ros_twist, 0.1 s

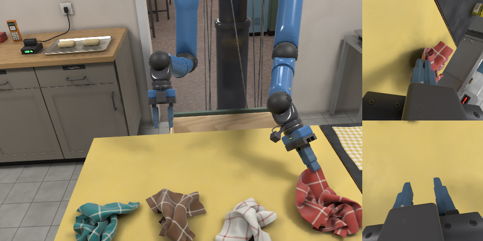R 536 -322 921, 50 0 -87, 0 -100 0, 40. L 730 143 860, 64 37 -67, 58 33 74, 2. Base. Camera 1492 -210 1547, -84 -4 -54, -1 100 -7

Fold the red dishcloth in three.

right_twist: {linear: {x: 0.000, y: 0.000, z: 0.000}, angular: {x: 0.00, y: 0.00, z: 0.00}}
right_gripper: {position: 0.040}
left_twist: {linear: {x: -0.001, y: 0.001, z: 0.013}, angular: {x: 0.00, y: 0.00, z: 0.00}}
left_gripper: {position: 0.000}
cmd_vel: {linear: {x: 0.000, y: 0.000}, angular: {z: 0.00}}
